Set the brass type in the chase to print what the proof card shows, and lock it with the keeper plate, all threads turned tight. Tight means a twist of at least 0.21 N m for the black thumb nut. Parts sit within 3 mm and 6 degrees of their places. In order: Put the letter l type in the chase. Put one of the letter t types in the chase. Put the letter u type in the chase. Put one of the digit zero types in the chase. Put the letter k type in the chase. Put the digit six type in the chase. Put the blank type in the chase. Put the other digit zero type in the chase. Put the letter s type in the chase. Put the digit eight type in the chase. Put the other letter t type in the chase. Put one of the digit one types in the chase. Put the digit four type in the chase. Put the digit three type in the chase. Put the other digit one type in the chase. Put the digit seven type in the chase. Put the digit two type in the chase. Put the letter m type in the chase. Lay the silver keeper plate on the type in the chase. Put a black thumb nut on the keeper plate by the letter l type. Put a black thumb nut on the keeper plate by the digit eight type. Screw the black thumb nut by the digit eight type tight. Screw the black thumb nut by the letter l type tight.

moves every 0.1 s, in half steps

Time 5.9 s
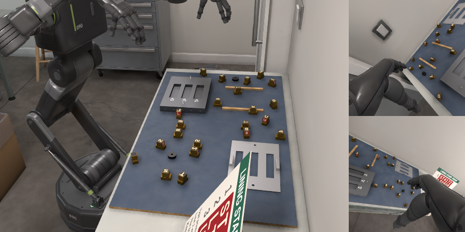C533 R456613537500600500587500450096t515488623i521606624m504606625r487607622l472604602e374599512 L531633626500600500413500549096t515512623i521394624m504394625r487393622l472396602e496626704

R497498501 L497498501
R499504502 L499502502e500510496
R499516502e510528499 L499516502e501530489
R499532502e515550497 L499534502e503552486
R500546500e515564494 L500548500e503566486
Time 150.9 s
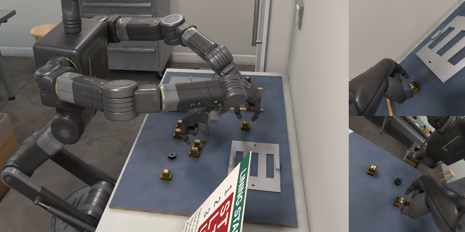C533 R506683487499600501408499539017t515524625i515570626m507543574r490541566l478539560e457629467 L551683520500600500406499534016t515475624i515431625m506457574r490460566l479461559e492633600

hold
L499498502
R499498502
R500498504
hold
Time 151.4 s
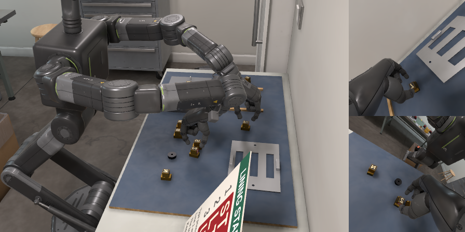C533 R506683487499600500408499540017t515524625i515570626m507543574r490541566l478539560e457629467 L551683520500600500406500534016t515475624i515431625m506457574r490460566l479461559e492633600

hold
hold
L499506506500496500500
L500518509500494500500e501520498
L500526509500494500500e503530499
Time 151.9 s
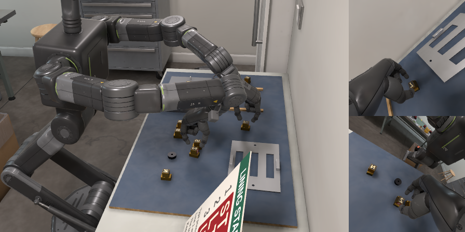C533 R506683487499600500408499540017t515524625i515570626m507543574r490541566l478539560e457629467 L552685521500600500405500531016t515475624i515431625m506457574r490460566l479461559e492634600

L499526506
L498518504
L497508501t500497500i500501500
L497502501t500495500i500503500
L496500503
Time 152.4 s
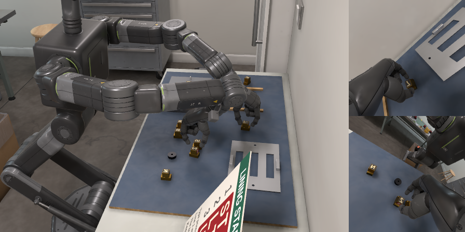C533 R506683487499600500408499539017t515524625i515570626m507543574r490541566l478539560e457629467 L552689521500600500405500530014t515473624i516431625m506457574r490460566l479461559e492638600

Lt500496500i500503500
Lt500496500i500503500
Lt500501500i500503500
Li500503500
Li500503501
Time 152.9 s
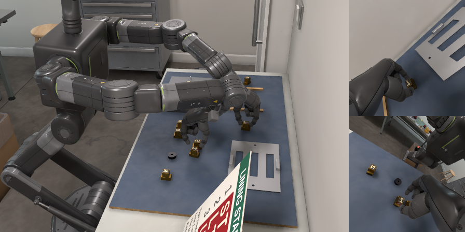C533 R506683487499600500408499540017t515524625i515570626m507543574r490541566l478539560e457629467 L552689521500600500405500530010t515471624i516436625m506457574r490460566l479461559e493638600

Li500503500
Li500505500
Lt500499500i500503500
Lt500495499i500505499m500500499r500500499
Lt501491498i501509497m500500497r500500497l500500498
Lt501488497i502512496
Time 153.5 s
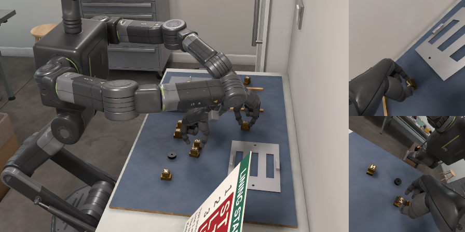C533 R506683487499600500408499539017t515524625i515570626m507543574r490541566l478539560e457629467 L552689521500600500405500530007t515471624i515439626m506457573r490460565l479461559e493638600

Lm500500497r500500497l501500497
Lt501488497m500500497r500500497
Lm500500497l501499498
Lm500500497r500500497l500500498
Lm500500497l500500498
